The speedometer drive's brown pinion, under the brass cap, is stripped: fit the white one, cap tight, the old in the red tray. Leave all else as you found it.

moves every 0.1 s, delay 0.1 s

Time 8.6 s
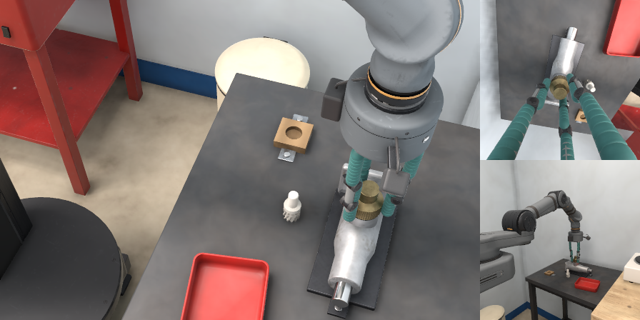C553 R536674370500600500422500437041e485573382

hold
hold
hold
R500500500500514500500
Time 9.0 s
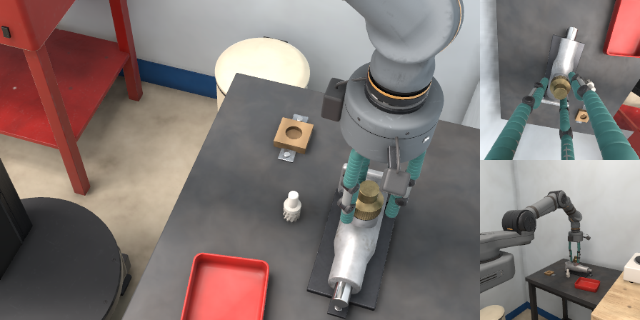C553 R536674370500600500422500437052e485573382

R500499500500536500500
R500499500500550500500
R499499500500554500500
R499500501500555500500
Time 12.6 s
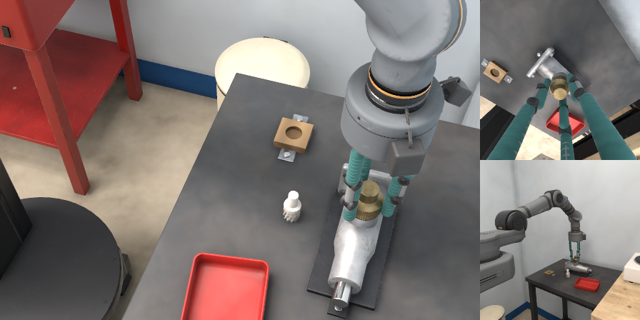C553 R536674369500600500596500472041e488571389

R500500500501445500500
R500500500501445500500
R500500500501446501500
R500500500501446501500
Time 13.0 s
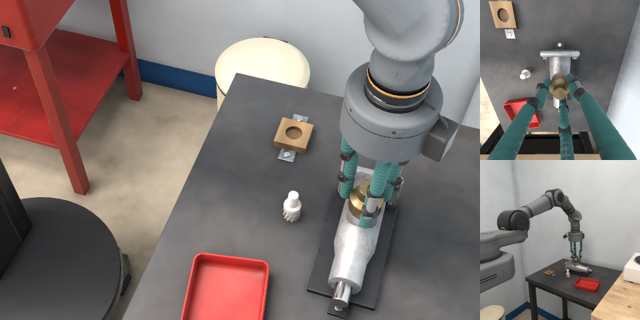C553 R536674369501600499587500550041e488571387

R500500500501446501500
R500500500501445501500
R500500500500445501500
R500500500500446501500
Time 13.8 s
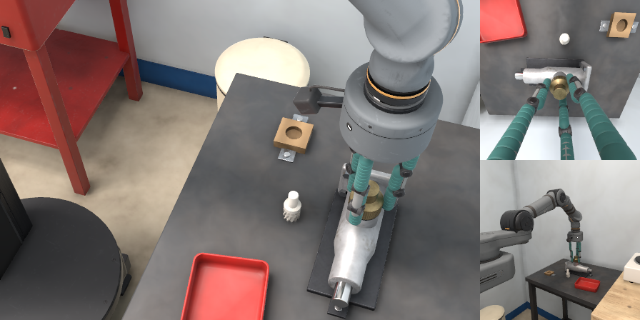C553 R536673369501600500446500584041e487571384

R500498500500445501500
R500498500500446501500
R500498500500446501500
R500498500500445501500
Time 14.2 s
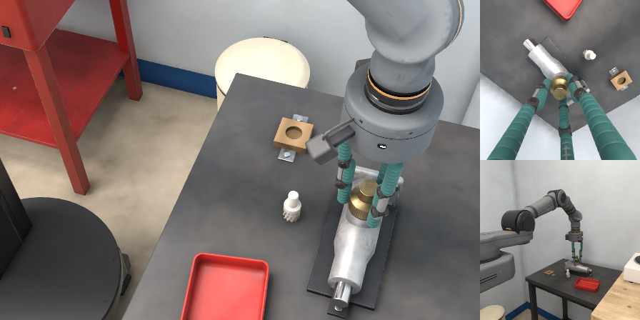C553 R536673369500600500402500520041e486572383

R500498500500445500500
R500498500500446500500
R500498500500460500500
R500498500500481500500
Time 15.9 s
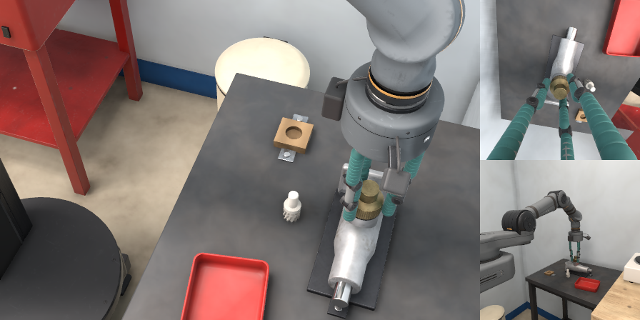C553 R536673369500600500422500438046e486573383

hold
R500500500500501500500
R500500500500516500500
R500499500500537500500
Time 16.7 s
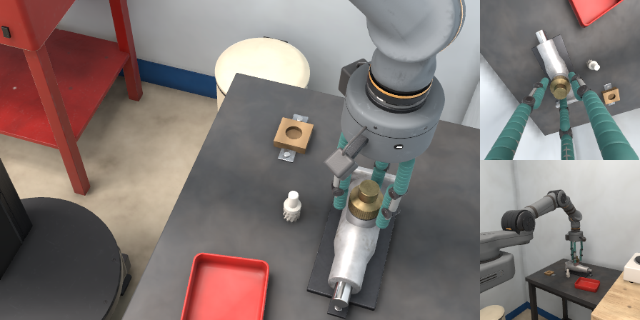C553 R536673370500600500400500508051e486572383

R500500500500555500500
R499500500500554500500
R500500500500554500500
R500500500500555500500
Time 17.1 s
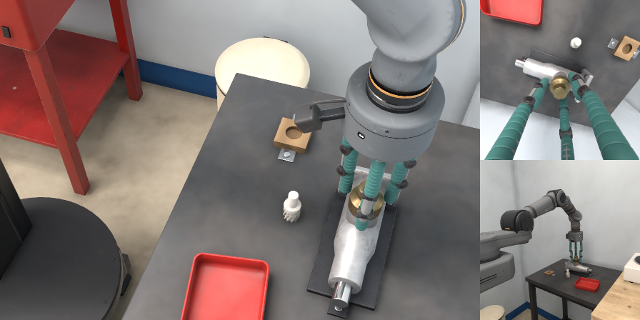C553 R536673369500600500437500578051e487572384

R500501500499555500500
R500500500499554500500
R500500501500554500500
R500500500500554500500
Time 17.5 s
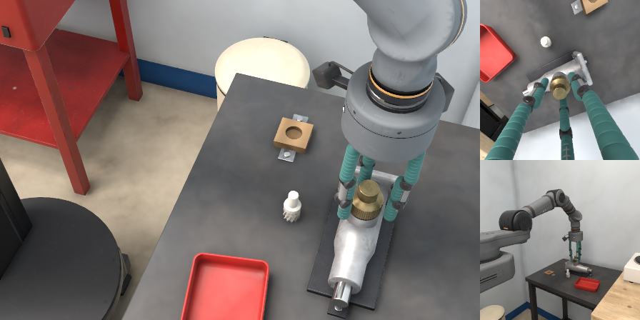C553 R536673369500600500513500599051e487571385

R500500500499555500500
R500500500499555500500
R500500500499554499500
R500500500499554499500
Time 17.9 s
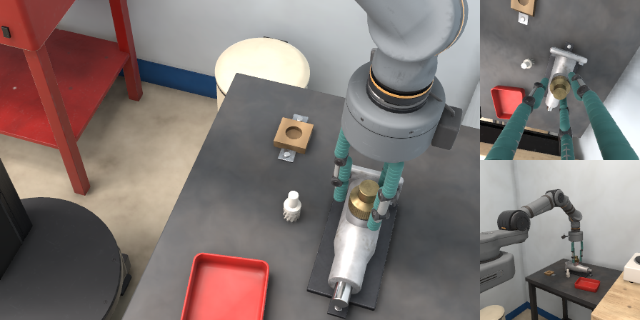C553 R536673369500600500581500558051e488571387

R500500500500554500500
R500500500500554500500
R500500500500555500500
R500500500499554500500
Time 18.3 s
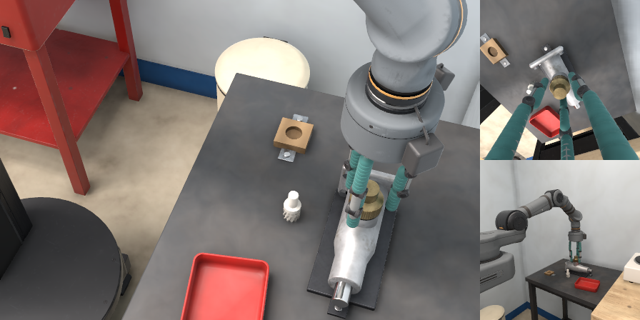C553 R536673369500600500598500482051e488571388

R500500500499538500500
R500500501500517500500
hold
hold
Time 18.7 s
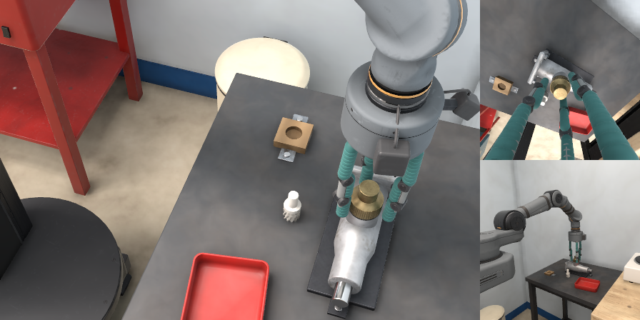C553 R536673370500600500580500441051e488572389

R500500500500499500460
R500500500500499500460
R500500500500500500460
R500500500500500500460
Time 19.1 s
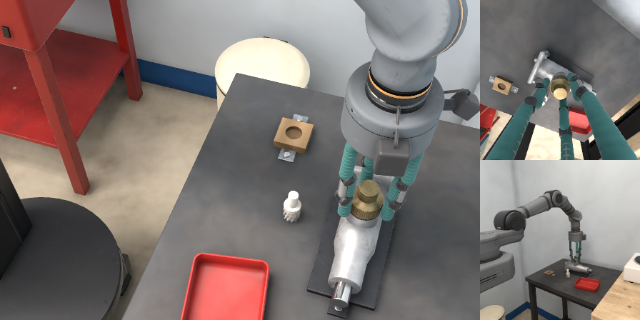C553 R536673370500600500581500441043e488572389

R500500500500500500490
R500500500500500500490
R500500500500500500490
hold
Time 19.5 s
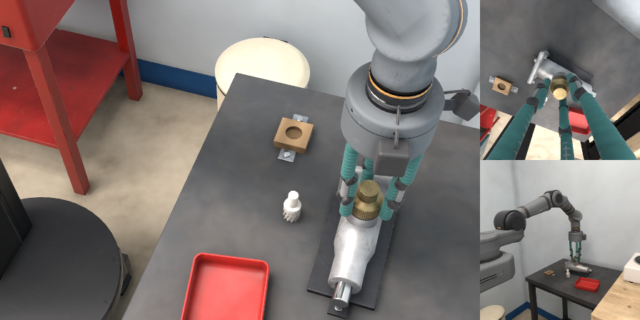C553 R536673369500600500581500441042e488572389

R500500500500493500500
R500500500500473500500
R500500500500454500500
R500500500500447500500
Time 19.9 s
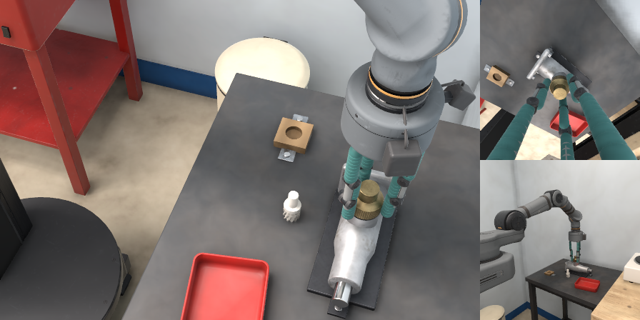C553 R536673369500600500593500464041e488572389

R500500500500446500500
R500500500500445500500
R500500500500445500500
R500500500500446500500
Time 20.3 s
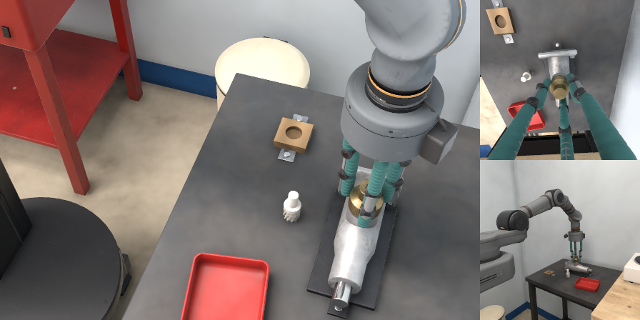C553 R536673369500600500590500543041e488571388

R500500500500446500500
R500500500500445501500
R500499500500445501500
R500499500500446501500
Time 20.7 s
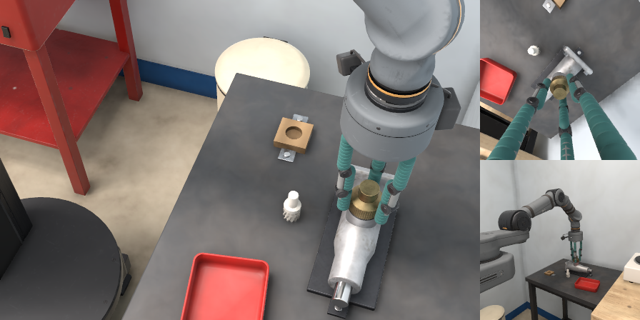C553 R536673369501600500532500595041e488570386

R500499500500446501500
R500499500500445501500
R500499500500445501500
R500498500500445501500
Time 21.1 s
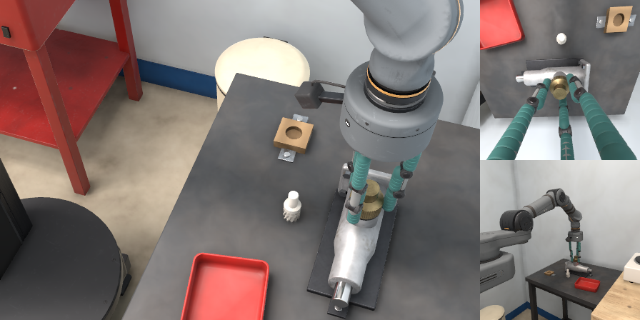C553 R536673369501600500453501588041e487571385

R500498500500446501500
R500498500500446501500
R500498500500445501500
R500497500500445501500
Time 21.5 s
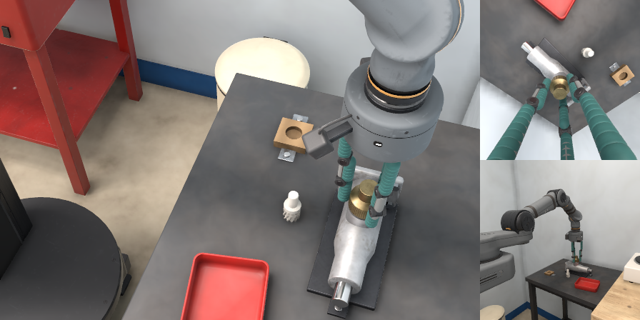C553 R536673369501600500404500528041e486571384

R500497500500446501500
R500497500500446500500
R500497500500452500500
R500497500500472500500
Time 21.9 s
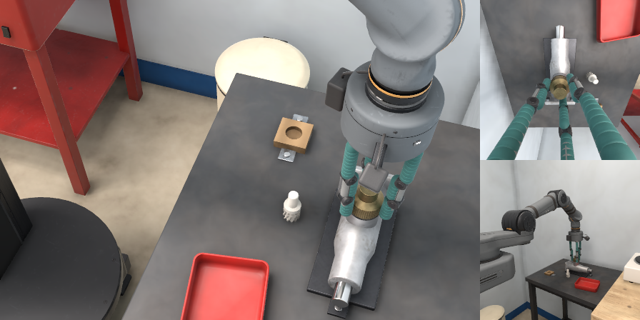C553 R536673369500600500413500451041e486572383

hold
R500497500500499500500
hold
R500500500
hold
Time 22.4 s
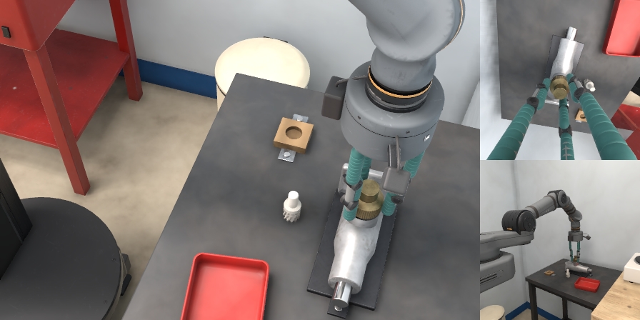C553 R536673370500600500422500438041e485572383

hold
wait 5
R500500500500500500510
hold
hold
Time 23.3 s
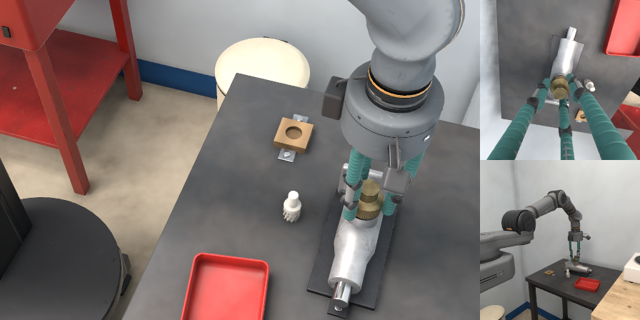C553 R536673369500600500422500438042e485572383

hold
R500500500500501500500
R500500500500518500500
R500499500500539500500
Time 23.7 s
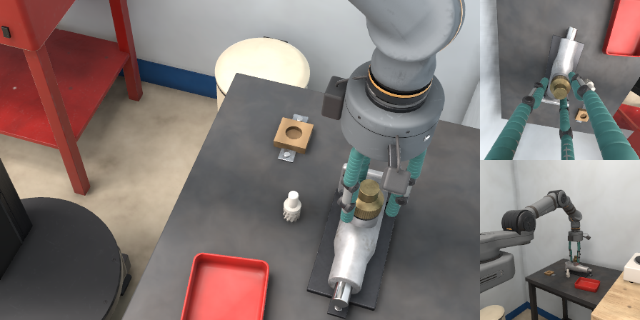C553 R536673369500600500422500438052e485572383

R500499500500552500500
R500499500500555500500
R500500500500555500500
R500501500500554500500
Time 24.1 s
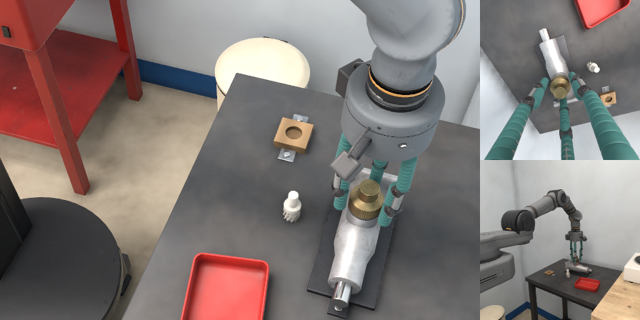C553 R537673369500600500400500501052e486572383

R500501500500554500500
R499501500499554500500
R499501500499554500500
R500500500500555500500
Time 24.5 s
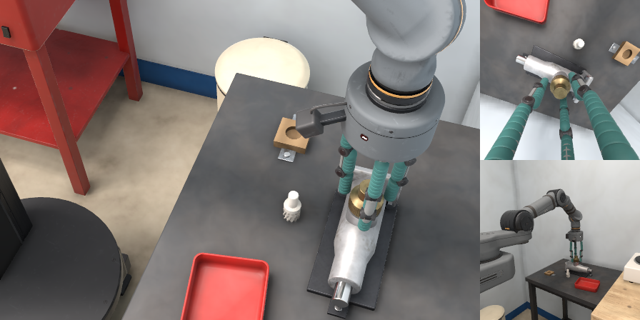C553 R536673369500600500431500573052e487571384

R500500500500555500500
R500500500500554500500
R500500500500554500500
R500500500500555500500
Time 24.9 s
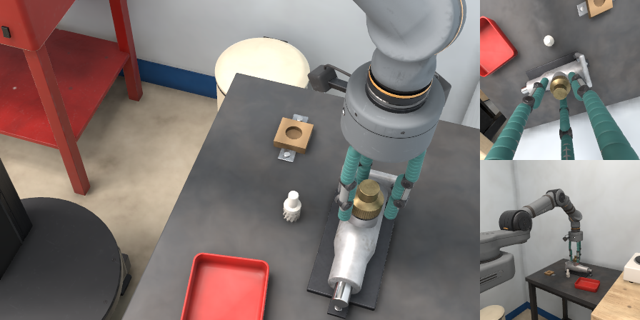C553 R536673369500600500505500600052e487571386

R500500500499555500500
R501500500499554500500
R501500501499554500500
R500500500500554500500
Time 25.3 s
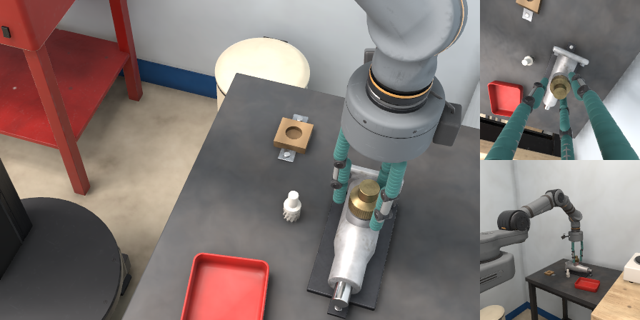C553 R536673369500600500576500565052e488571387

R500500500500554499500
R500500500499555500500
R500500501499555500500
R500500500499553500500
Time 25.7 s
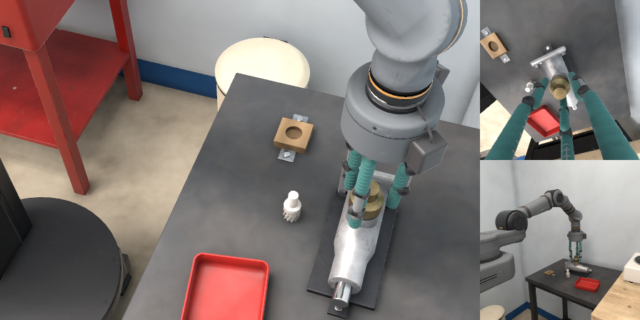C553 R536673369500600500599500490052e488571388

R500500500500536500500
R500500500500515500500
hold
hold
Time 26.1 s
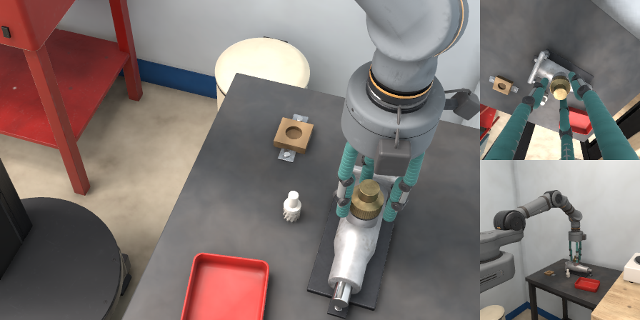C553 R536673370500600500580500441052e489572390

R500499500500499500460
R500499500500499500460
R500500500500500500460
R500500500500500500460
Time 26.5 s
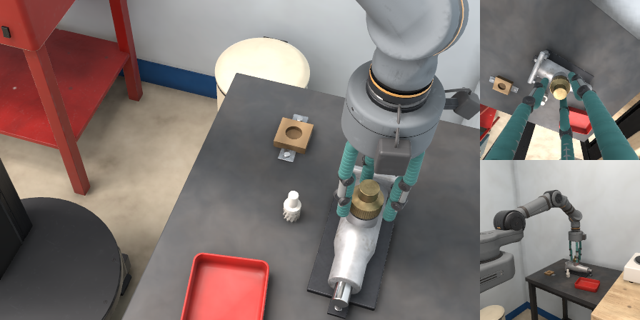C553 R536673370500600500581500441048e488572390

R500500500500500500490
R500500500500500500490
R500500500500500500490
hold
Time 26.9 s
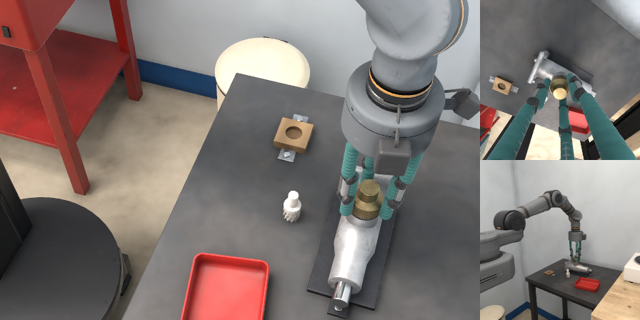C553 R536673369500600500581500441041e488572390

R500500500500498500500
R500500500500482500500
R500501500500461500500
R500501500500448500500
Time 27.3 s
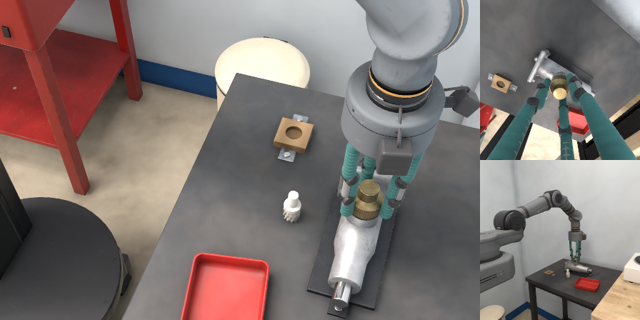C553 R536673369500600500586500450041e488572390

R500501500500445500500
R500501500500445500500
R500501500501446500500
R500501500501446500500
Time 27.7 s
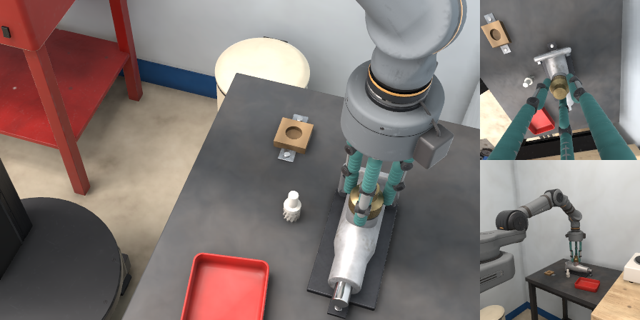C553 R536673369500600500597500526041e488571388

R500501500501446500500
R500501500501446501500
R500501500500445501500
R500500500500445501500
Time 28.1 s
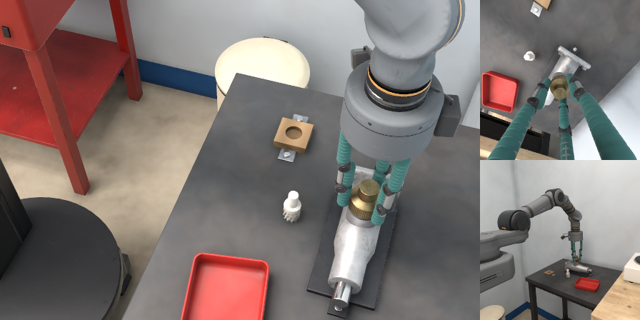C553 R536673369501600500549500587041e488570386

R500500500500446501500
R500500500500446501500
R500499500500445501500
R500499500500445501500
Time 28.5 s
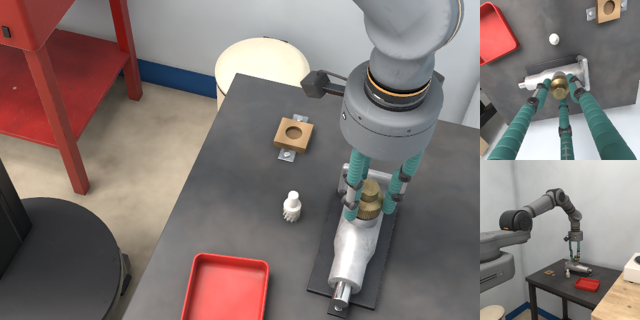C553 R536673369501600500471500596041e487570385

R500499500500445501500
R500498500500445501500
R500498500500446501500
R500498500500446501500
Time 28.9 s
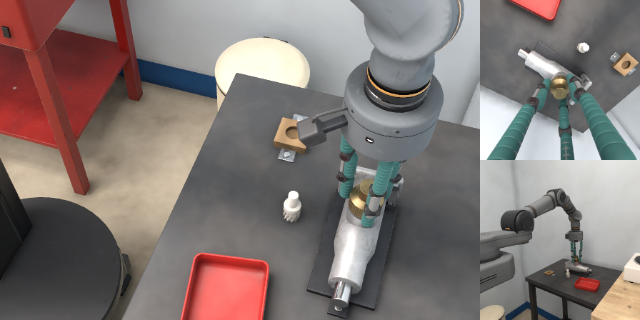C553 R536673369501600500410501544041e486571384

R500497500500445501500
R500497500500445500500
R500497500500447500500
R500497500500464500500
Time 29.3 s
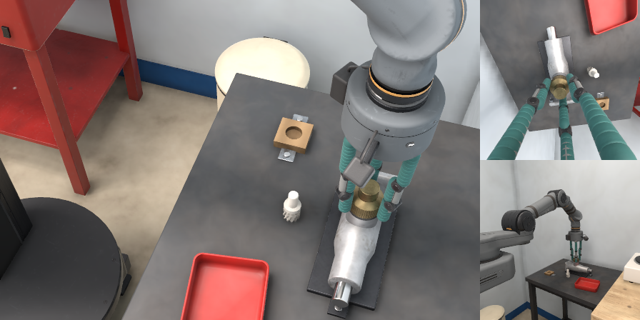C553 R536673369500600500406500466041e486572383

R500499500500485500500
hold
hold
R500484500
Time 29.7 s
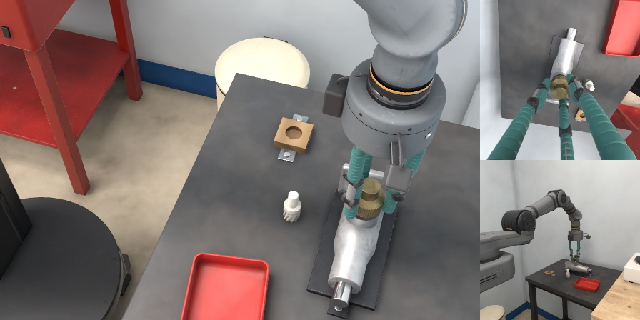C553 R536672370500600500422500437041e485572383

R500470502
R500471513
R501483526
R503500540
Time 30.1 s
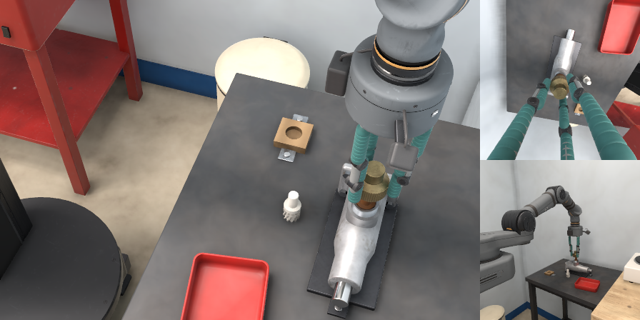C553 R537663371501600500422501438041e484567384

R504513549
R504523552
R504527550
R503534543
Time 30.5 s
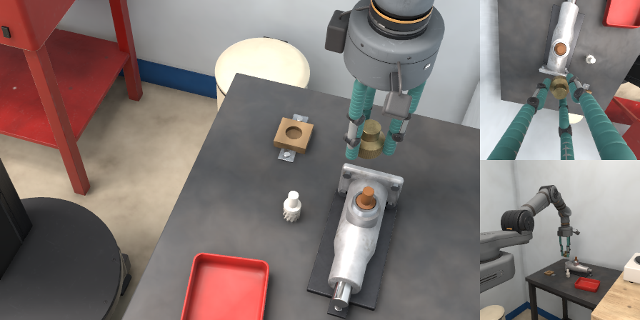C553 R538667391500600500422500437041e486566396

R503540535
R502545524
R501544513
R500533505
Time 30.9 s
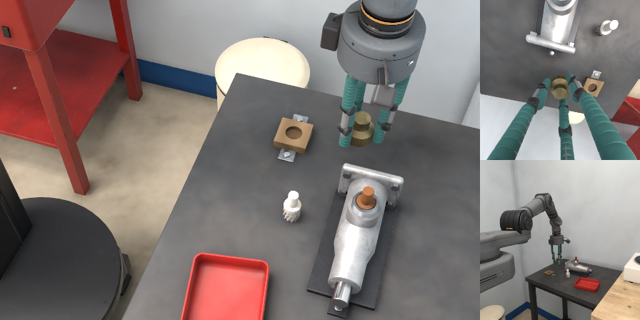C553 R539684406499600500422499438041e492576406

R500519500
R500507499
R500502499
hold
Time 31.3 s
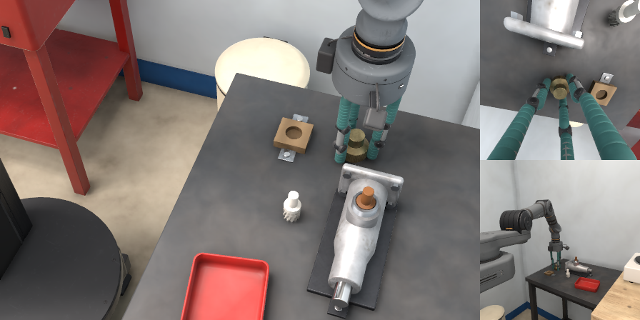C553 R539694408500600500422500438041e494583407

hold
R500500500
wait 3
R500500500500500500511
hold
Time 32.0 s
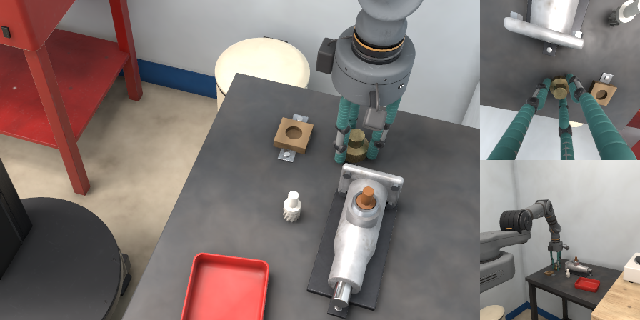C553 R539694408500600500422500438041e494583407

hold
hold
hold
hold
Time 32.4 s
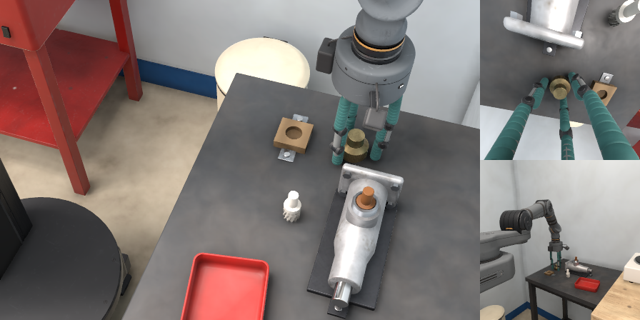C553 R539694408500600500422500438052e494583407

R500495500
R500481499
R500467497
R500456493
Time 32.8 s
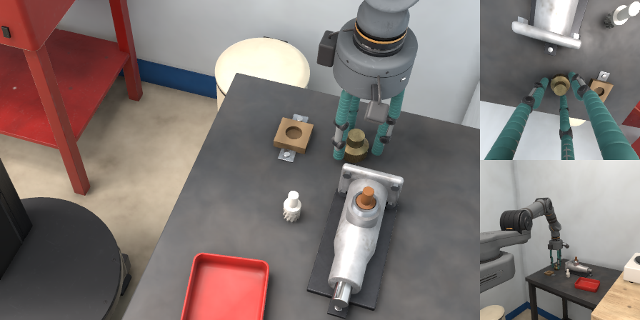C553 R539688407500600500422500438052e493580407

R499454486
R498459474
R496467462
R496475454
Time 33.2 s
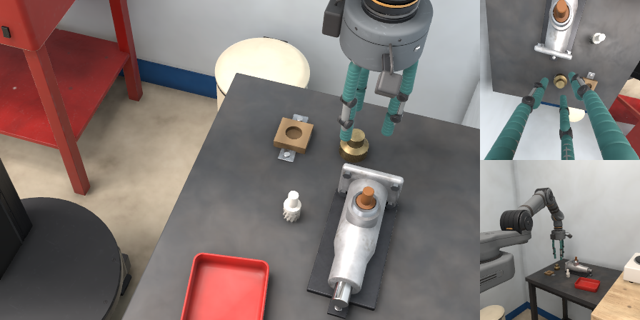C553 R539670399501600500422500437052e488568402

R496482451
R496487449
R497493454
R497505463
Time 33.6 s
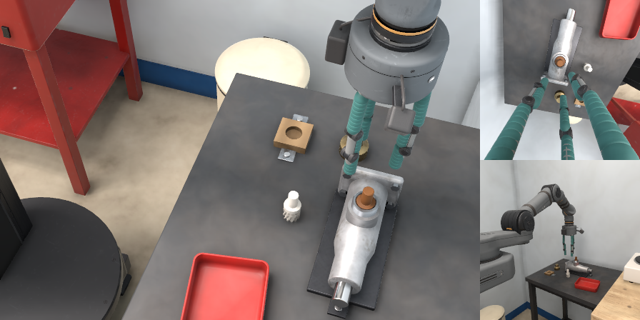C553 R537662378500600500422500438052e484565390

R498515476
R500521488
R500519498
R500511501
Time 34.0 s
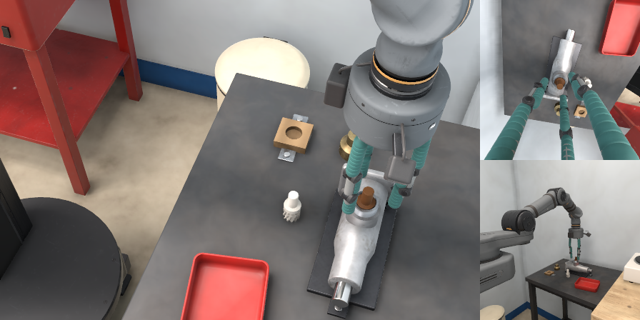C553 R536669369500600500422500437052e485570383

hold
hold
hold
R500500500500500500460
R500500500500500500460
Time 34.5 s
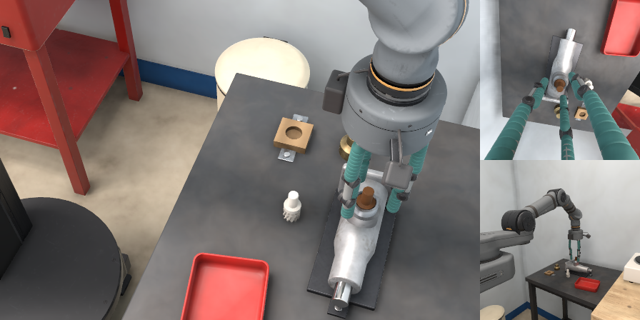C553 R536670369500600500422500438052e485571383

R500500500500500500460
R500500500500500500460
R500500500500500500462
hold
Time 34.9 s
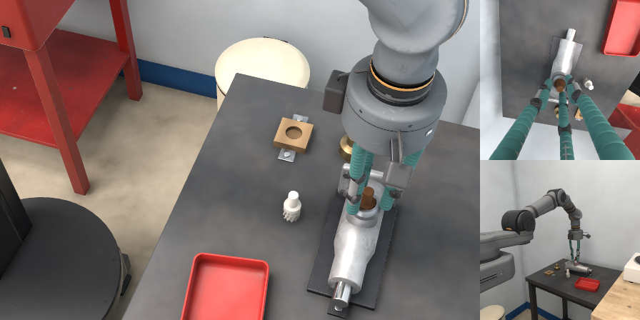C553 R536670369500600500422500437029e485571383

hold
hold
hold
hold
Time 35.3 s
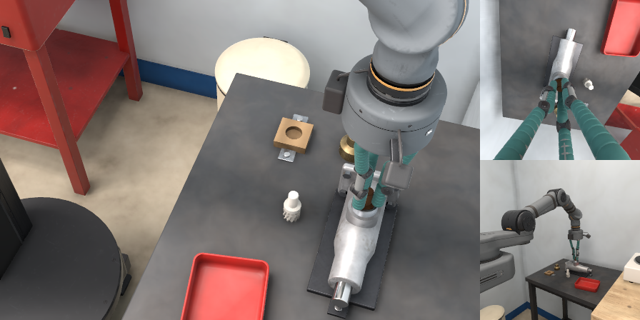C553 R536670369500600500422500437013e485571383

R500493500
R501476500
R496466498500501500500
R484470491
